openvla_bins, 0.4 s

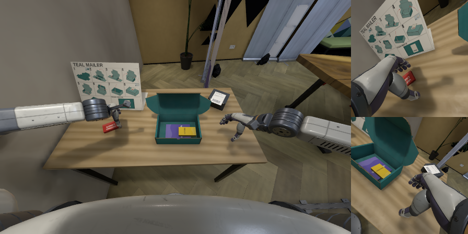R 251 64 561, -26 65 72, -27 -76 59, 80, tips 15 -1 124, 21 95 125, 4 94 125, -12 95 122, -28 96 106. L -304 11 629, 0 60 80, 37 75 -56, 79, tips 15 0 124, 21 -94 126, 4 -95 126, -13 -95 122, -27 -93 108. Base. Head 0 52. Camera 1400, 0 -62 -79

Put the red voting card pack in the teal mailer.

128 128 128 128 128 128 213 128 128 128 128 128 128 128 128 128 128 128 128 128 128 128 71 135 160 129 116 114 211 128 128 128 128 128 128 128 128 128 128 128 128 128 128 128 128 128 128 128 128
